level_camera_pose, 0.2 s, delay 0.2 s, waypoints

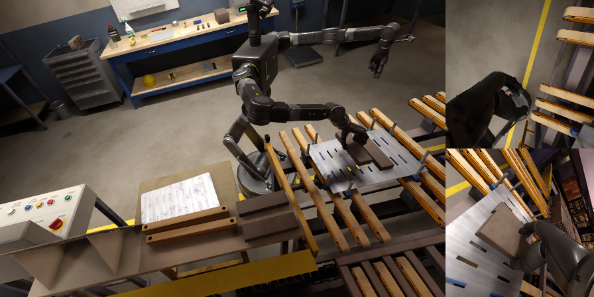R 448 812 718, 3 97 -26, 99 1 15, 53, tips 14 15 124, 24 83 125, 6 83 125, -10 43 56, -22 42 51. L 739 756 1161, -34 76 -56, -34 -65 -68, 28, tips 15 -26 124, 24 -68 125, 6 -68 125, -10 -40 66, -21 -39 59. Base. Camera 1065, -13 70 70, 98 18 0
R612703430503597474599501515053t500500500i500500500m500500500r500500500l500500500 L685689540466576444466435432028t500500500i500500500m500500500r500500500l500500500 B500500500

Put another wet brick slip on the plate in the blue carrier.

R612715429503597475599500513038t500520496i499489499m499489498r501499500l501499501 L684689540466576444466435432028i500499500m500501500r500499499
